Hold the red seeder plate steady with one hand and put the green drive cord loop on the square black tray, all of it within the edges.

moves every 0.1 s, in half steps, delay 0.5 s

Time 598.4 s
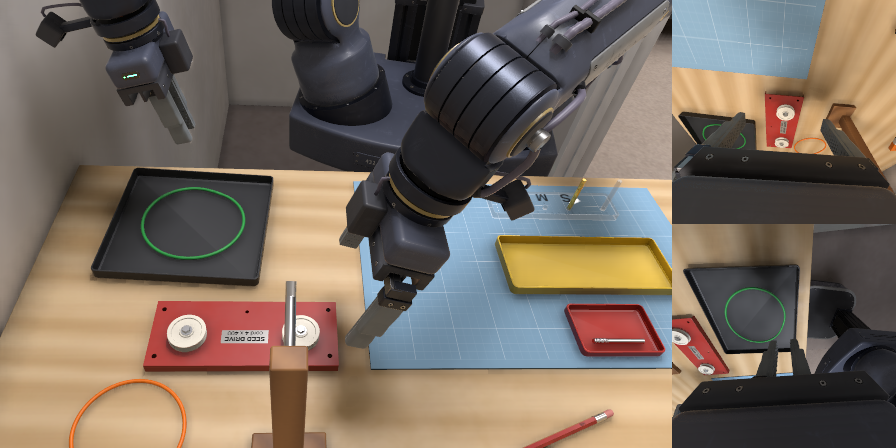C546 R460600385526596501496500600018e464510453 L511602330467594499504500400110e587530382

done
